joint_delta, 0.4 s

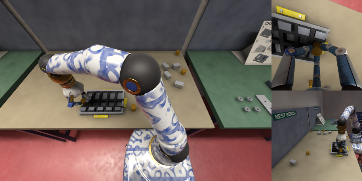R joints -47 27 23 84 -10 71 -5, 286 444 929, 0 1 -100, 25 97 1, 26, tips 0 -21 146, 19 10 146, -18 10 146. Torso joints 402. Base. Head 0 55. Camera 12 151 1416, 57 0 -82, 0 -100 0

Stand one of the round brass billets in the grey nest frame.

R500502500506499491501485t500510496i483493492m517491491 B500500500 E499500
